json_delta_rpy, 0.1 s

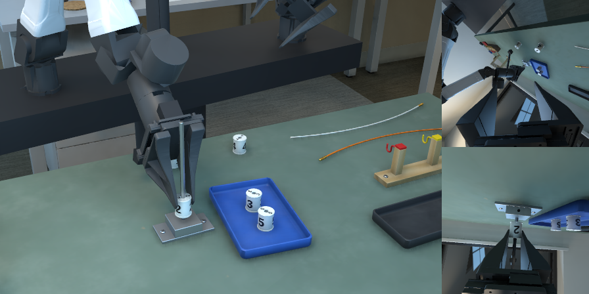R 496 -225 55, 85 -7 -53, 7 100 -1, 24. L 266 83 197, 34 -84 -43, 51 54 -67, 75. Camera 1138 -552 555, -74 45 -50, 51 86 1

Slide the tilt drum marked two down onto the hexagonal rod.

{"right": {"position": {"x": 0.2, "y": 0.0, "z": -0.5}, "rotation": {"roll": 0.1, "pitch": -0.8, "yaw": 0.0}, "grip": 0.18}}
